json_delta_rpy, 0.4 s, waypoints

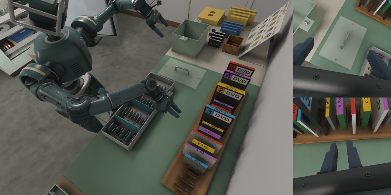R 674 -116 168, 70 -10 -71, -14 -99 0, 20. L 484 381 294, 70 0 -71, -1 -100 0, 110. Base. Camera 710 -572 892, -23 56 -79, 95 30 -7

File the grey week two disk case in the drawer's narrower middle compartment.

{"right": {"position": {"x": 0.4, "y": -0.2, "z": -0.3}}, "left": {"position": {"x": 0.4, "y": -0.2, "z": -0.2}}, "base": {"forward": 37.0, "left": 62.0, "turn_left": -3.6}}
